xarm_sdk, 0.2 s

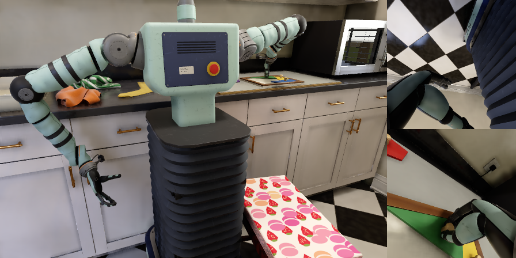R 456 -665 952, 6 -3 -100, 81 -58 6, 7, tips 13 30 105, 18 51 106, 3 48 105. L -40 306 670, -59 -81 -3, 38 -31 87, 81, tips 13 10 103, 18 -89 104, 3 -89 105. Base. Camera -840 304 1201, 87 -32 -37, -35 -94 0
right.set_servo_cartesian([456.1, -665.1, 952.4, 176.3, -0.4, 54.4])
right.set_gripper_position(72)
right.move_thumb(12.6, 30.0, 104.7)
right.move_index(18.2, 50.6, 105.8)
right.move_middle(3.5, 48.3, 104.9)
left.set_servo_cartesian([-40.2, 305.7, 669.8, 92.2, 29.2, -34.7])
left.set_gripper_position(850)
left.move_thumb(12.7, 10.3, 103.3)
left.move_index(17.8, -89.0, 104.3)
left.move_middle(3.4, -89.5, 105.3)
base.move(0.0, 0.0, 0.0)

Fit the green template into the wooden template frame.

right.set_servo_cartesian([457.1, -666.8, 951.7, 176.3, -0.4, 54.4])
right.set_gripper_position(0)
right.move_thumb(14.1, 38.7, 101.9)
right.move_index(17.5, 43.5, 103.6)
right.move_middle(3.7, 45.8, 104.2)
left.set_servo_cartesian([-40.1, 305.8, 669.6, 92.2, 29.2, -34.7])
base.move(-0.1, 0.0, 0.0)
